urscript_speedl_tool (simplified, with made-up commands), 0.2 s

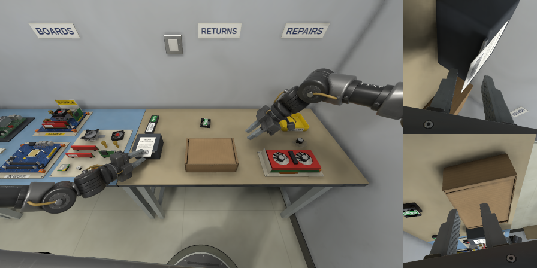R 207 477 446, -54 84 2, 0 3 -100, 28. L -267 562 392, 50 37 78, 0 -90 43, 33. Base. Head 4 47. Camera 644, 0 73 68, 100 0 0

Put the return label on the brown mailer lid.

right: speedl(in_tool([0.000, 0.000, 0.000, 0.00, 0.00, 0.00]), a=5)
right: rq_move(191)
left: speedl(in_tool([0.000, 0.000, 0.000, 0.00, 0.00, 0.00]), a=5)
left: rq_move(255)
set_base([0.000, 0.000, 0.00])
set_head([0.00, 0.00])
